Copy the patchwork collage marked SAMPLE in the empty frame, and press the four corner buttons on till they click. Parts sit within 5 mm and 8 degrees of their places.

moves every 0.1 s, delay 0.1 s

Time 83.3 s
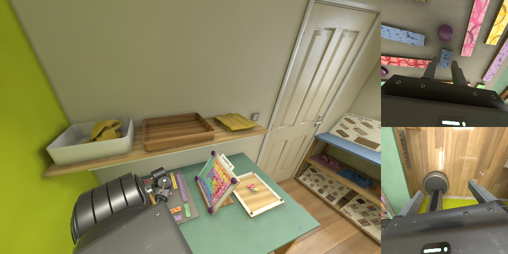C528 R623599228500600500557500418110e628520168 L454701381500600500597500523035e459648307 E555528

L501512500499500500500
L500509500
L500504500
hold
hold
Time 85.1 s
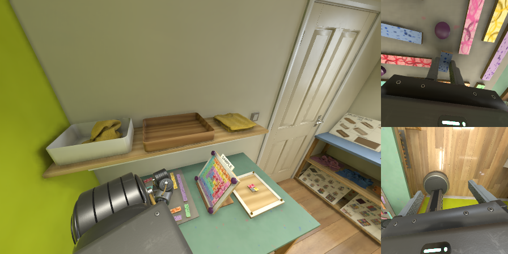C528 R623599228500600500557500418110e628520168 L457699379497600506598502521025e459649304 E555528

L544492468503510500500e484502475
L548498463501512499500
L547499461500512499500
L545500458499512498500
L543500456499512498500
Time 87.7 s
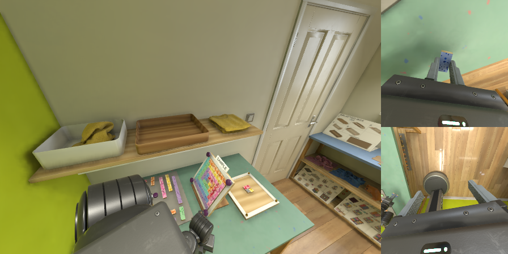C528 R623598228501600500557500418110e630520169 L513695316503600503595498469025e442647291 E555528

B564498471
B562498471
B556499475
B546499479
B535499484
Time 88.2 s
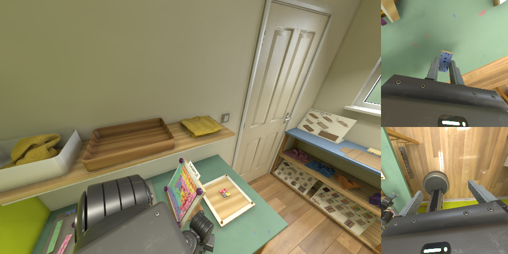C528 R623599228500600500557500418110e627520168 L512696315502600502595498469025e439647289 E555528

R497499500 L498500499 B520500491
L497499498
hold
hold
R499499499
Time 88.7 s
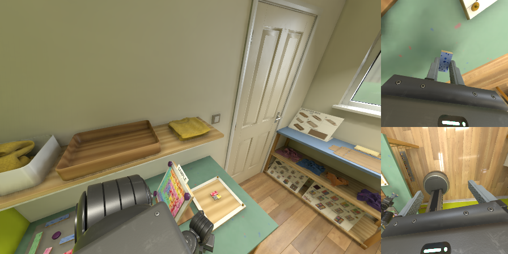C528 R623599228500600500557500418110e628520168 L512696315502600502595498469025e440647289 E555528

hold
hold
hold
hold
hold
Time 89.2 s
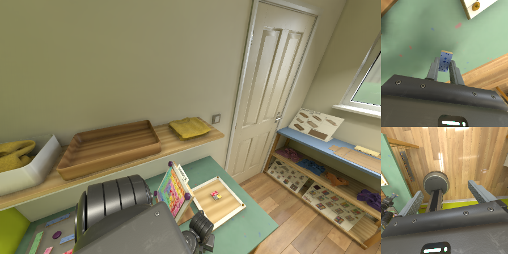C528 R623599228500600500557500418110e628520168 L512696315502600502595498469025e440647289 E555528

B503500499
B513500497
B527500493
B541500488
B552499485
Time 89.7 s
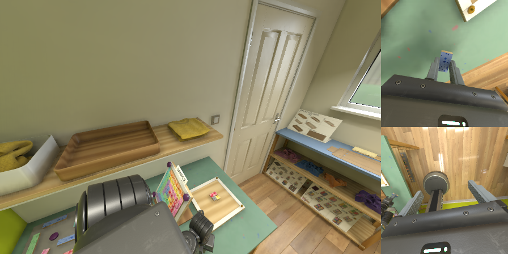C528 R623598228501600500557500418110e630520169 L513695316503600503595498469025e442647291 E555528

B560499482
B563499482
B565499483
B561499483
B555499485
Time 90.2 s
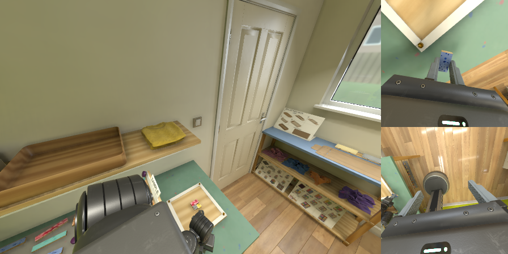C528 R623599228500600500557500418110e630520169 L512696315503600502595498469025e443647291 E555528

B545499488
B532500492
B517500496
hold
hold
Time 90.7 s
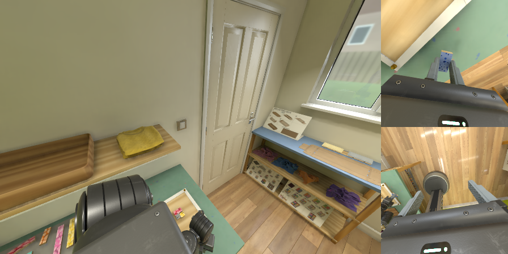C528 R623599228499600500557500418110e626520167 L511696315502600502595499469025e438647289 E555528

hold
hold
hold
hold
hold
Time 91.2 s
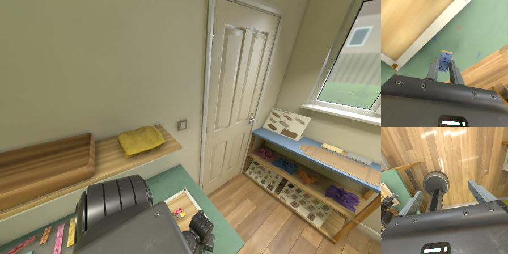C528 R623599228500600500557500418110e628520168 L512696315503600502595498469025e440647290 E555528

hold
hold
hold
L497500508501498500500
L492500516501494499500
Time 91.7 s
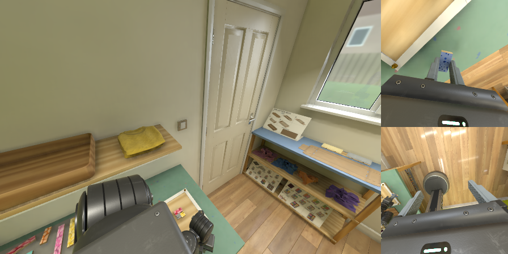C528 R623599228500600500557500418110e629520168 L512695315503600502595498469025e441647290 E555528

L485500528501486498500
L479500536501478498500
L473500541502473499500
L469501542502472501500
L467501540502472501500
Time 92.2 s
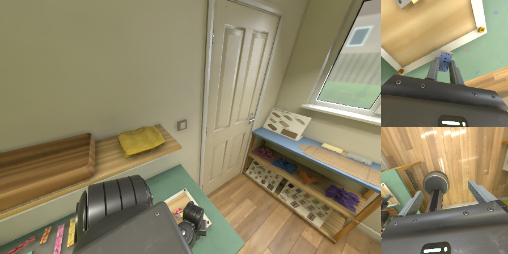C528 R623599228500600500557500418110e628520168 L504695329504600505600496495025e441648286 E555528

L465500538503472500500
L462500535503471500500
L460500532502472501500
L463501527502477501500
L467503522501483501500
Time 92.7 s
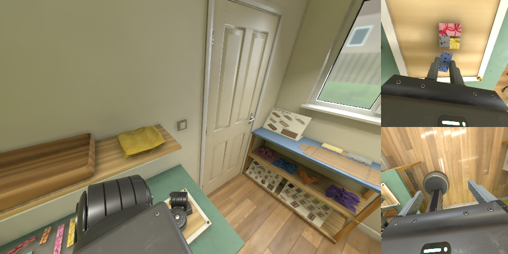C528 R623599228500600500557500418110e628520168 L486696347501600509591496542025e442648286 E555528

L477506514498490501500
L486507508495496500500
L494505503
hold
hold
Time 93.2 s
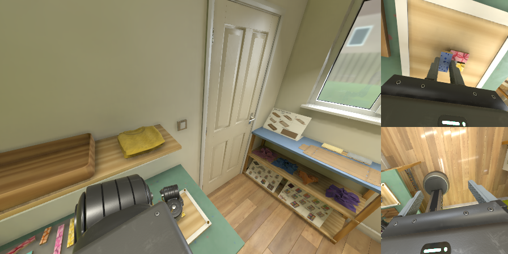C528 R623599228500600500557500418110e628520168 L476698353499600505582498556025e446649286 E555528

hold
hold
hold
hold
L498501499497500500500
L496501498495500499500
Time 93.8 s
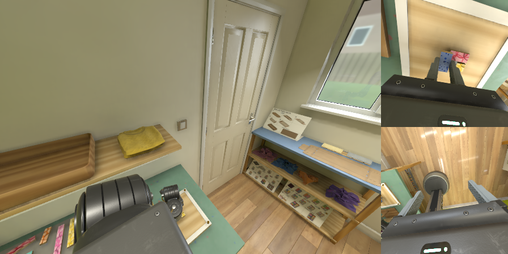C528 R623599228500600500557500418110e628520168 L476698353499600505583498556025e446649286 E555528

L496501499495500499500
L499502500
L500505500
L500508499
L500508499
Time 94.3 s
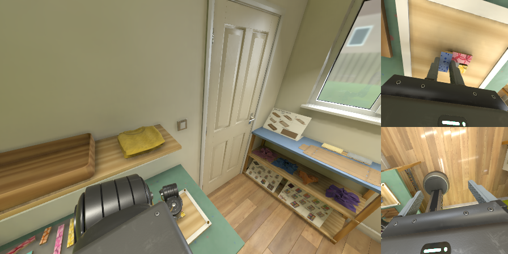C528 R623599228500600500557500418110e628520168 L475700353500600499583501556025e448649287 E555528

L501506500
L501504501
L501502501
L501501501
L501500501
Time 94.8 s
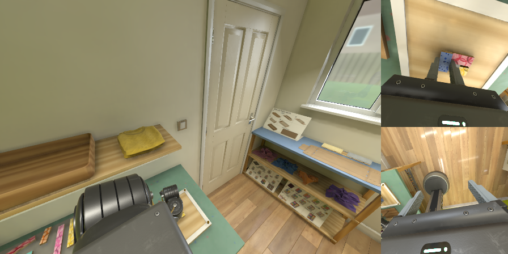C528 R623599228500600500557500418110e628520168 L475702353500600499583501556025e451650286 E555528

hold
L500500501500500500510
L500500500500500500506
hold
hold
hold
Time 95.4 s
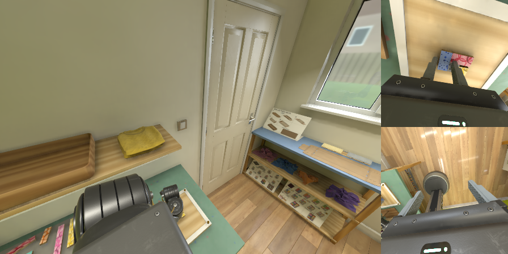C528 R623599228500600500557500418110e628520168 L475702353500600500583501556035e451650287 E555528

hold
hold
hold
hold
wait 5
L501492501504500501500
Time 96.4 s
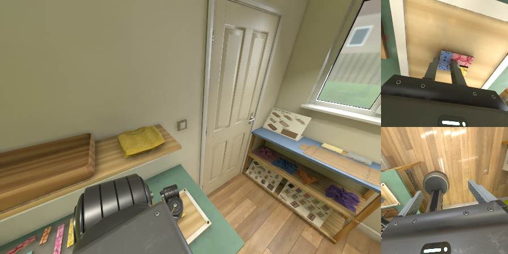C528 R623599228500600500557500418110e628520168 L475702353500600500583501556031e451650286 E555528

L505485500508501502500
L515483494509507501500
L525485487506514500504e478494504
L533491481502521500500e487496504
L535496478500526500500e495499502
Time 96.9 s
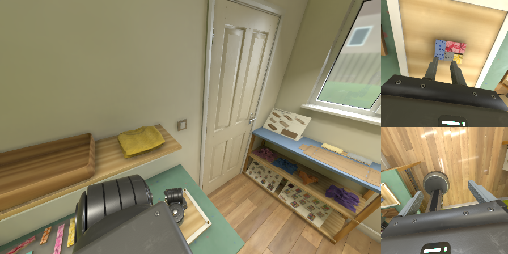C528 R623599228500600500557500418110e628520168 L483696351499599510589496546031e443648287 E555528

L534499473498528500500e500501496
L529499469498528500500
L524500464497528501500
L519500461497529501500
L517500460497529501500
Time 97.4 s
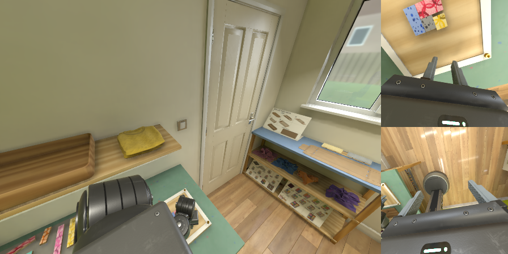C528 R623599228500600500557500418110e628520168 L497696335501600507600499500035e439647286 E555528

L516500459497528501500
L515500460497528501500
L514500460497527501500
L513500462498523501500
L511500465498518501500
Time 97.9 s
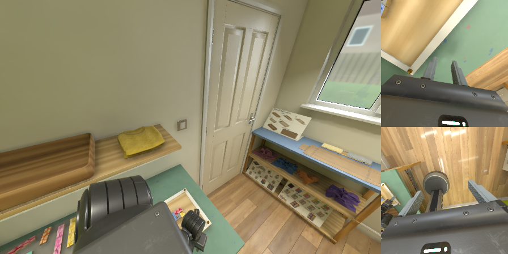C528 R623599228500600500557500418110e628520168 L504696317501600502590500457035e435646285 E555528

L508499473498510501500
L507499481
L504500491
L501500497499500500500
hold
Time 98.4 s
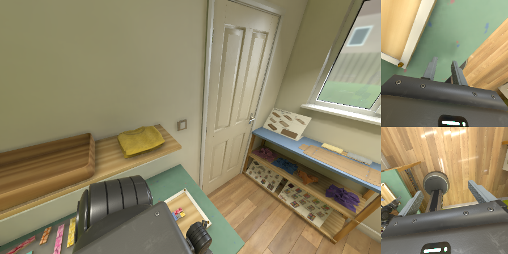C528 R623599228500600500557500418110e628520168 L508696305500600500582500443035e434645288 E555528

hold
hold
B497500503
B488500514
B475499529
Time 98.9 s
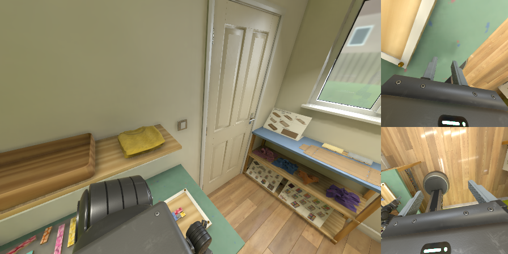C528 R623599228500600500557500418110e628520168 L507695305500600499582500443035e434645287 E555528

R496498499 B462498545
B451497558
R494497500 L495499499 B442497567
B436496573
B433495577
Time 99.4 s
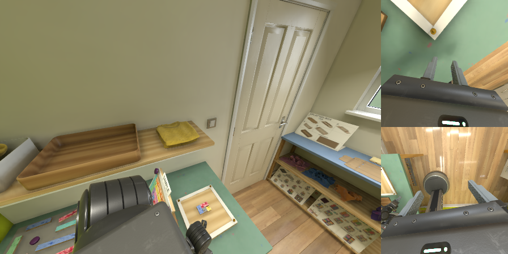C528 R623599228500600500557500418110e630520166 L507696305500600499582500443035e439645289 E555528

B434495577
B437496572
B443496564
B452497555
B463498542
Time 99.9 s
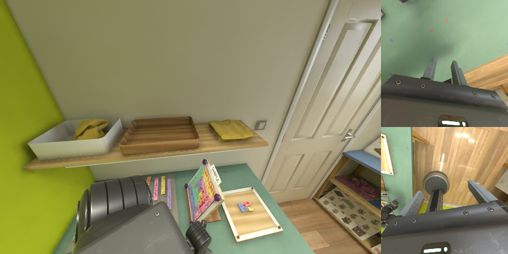C528 R623598229500600500557500418110e630520167 L508695305500600500582499443035e439645290 E555528

R503501500 B476499524
R505502500 L504501501 B489499511
R505502499 L504501500
R504502500
hold
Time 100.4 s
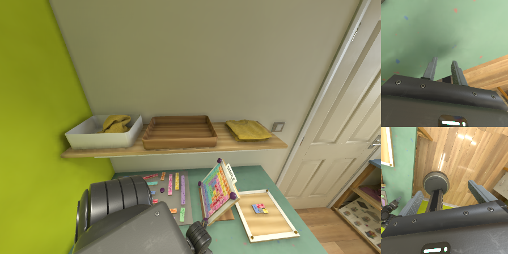C528 R623599228500600500557500418110e628520169 L508695305500600500582500443035e434645287 E555528

hold
hold
hold
hold
hold
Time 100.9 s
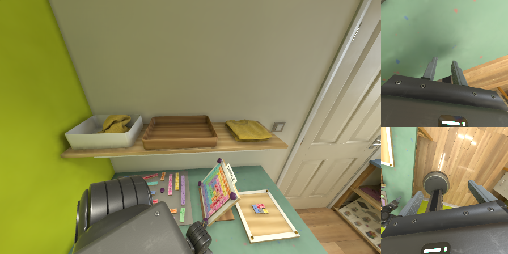C528 R623599228500600500557500418110e629520168 L508696305500600500582500443035e435645287 E555528

hold
hold
L496500507501499499500
L494499517501497498500
L489499531502492498500
